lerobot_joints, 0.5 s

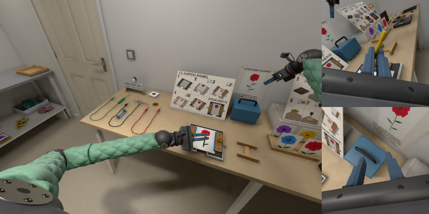R joints 69 25 -38 64 61 -80 149, 1097 -229 308, 47 38 -80, 77 -62 16, 40. L joints 25 48 -49 126 51 -11 140, 648 36 155, 51 -86 -1, -68 -39 -63, 6. Torso joints 704. Base. Head 25 35. Camera 144 38 660, 74 35 -58, 42 -91 0
{"right_j1.pos": 69.4, "right_j2.pos": 24.8, "right_j3.pos": -38.4, "right_j4.pos": 64.3, "right_j5.pos": 61.4, "right_j6.pos": -79.8, "right_j7.pos": 148.8, "right_grip.pos": 37, "left_j1.pos": 25.3, "left_j2.pos": 48.0, "left_j3.pos": -49.0, "left_j4.pos": 126.3, "left_j5.pos": 51.5, "left_j6.pos": -10.7, "left_j7.pos": 140.2, "left_grip.pos": 6, "t1.pos": 704.1, "forward.pos": 0.0, "left.pos": 0.0, "turn_left.pos": 0.0, "pan.pos": 25.1, "tilt.pos": 35.1}

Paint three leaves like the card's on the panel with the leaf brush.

{"right_j1.pos": 69.3, "right_j2.pos": 24.8, "right_j3.pos": -38.4, "right_j4.pos": 64.4, "right_j5.pos": 61.4, "right_j6.pos": -79.7, "right_j7.pos": 148.8, "right_grip.pos": 37, "left_j1.pos": 29.8, "left_j2.pos": 53.7, "left_j3.pos": -44.8, "left_j4.pos": 120.6, "left_j5.pos": 54.8, "left_j6.pos": -12.2, "left_j7.pos": 142.8, "left_grip.pos": 0, "t1.pos": 705.2, "forward.pos": 0.0, "left.pos": 0.0, "turn_left.pos": 0.0, "pan.pos": 25.0, "tilt.pos": 35.1}
